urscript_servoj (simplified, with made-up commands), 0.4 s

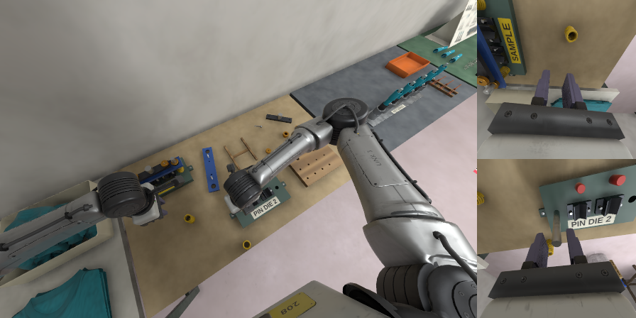R joints 79 31 -101 133 71 -84 97, 321 -83 144, 1 0 -100, 11 -99 0, 34. L joints 82 45 -92 127 81 -88 -8, 400 161 196, 0 0 -100, -100 -1 0, 25. Torso joints 370. Base. Head -24 62. Camera 218 -26 700, 42 -19 -89, -41 -91 0
right: servoj([1.3822, 0.5493, -1.7674, 2.3289, 1.2421, -1.4727, 1.7010])
right: rq_move(162)
left: servoj([1.4293, 0.7889, -1.5980, 2.2140, 1.4103, -1.5299, -0.1353])
left: rq_move(188)
set_torso([0.370])
set_base([0.000, 0.000, 0.0000])
set_head([-0.4213, 1.0902])

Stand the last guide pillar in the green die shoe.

right: servoj([1.5143, 0.6964, -1.6768, 2.4044, 1.4295, -1.5093, 1.6034])
left: servoj([1.4284, 0.7880, -1.5985, 2.2150, 1.4095, -1.5294, -0.1333])
set_base([0.000, 0.000, -0.0001])
